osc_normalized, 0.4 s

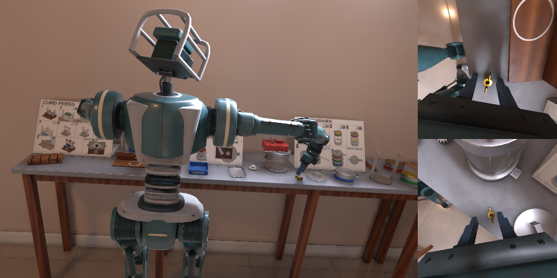R 344 -662 56, 19 24 -95, 76 -65 -1, 43. L 340 103 13, 0 0 -100, 96 -29 0, 42. Base. Camera -962 -107 690, 94 -5 -35, -2 -100 8

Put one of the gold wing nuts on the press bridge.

[0.000, 0.000, 0.000, 0.000, 0.000, 0.000, 0.22, 0.000, 0.000, 0.000, 0.000, 0.000, 0.000, 0.84, 0.000, 0.000, 0.000]
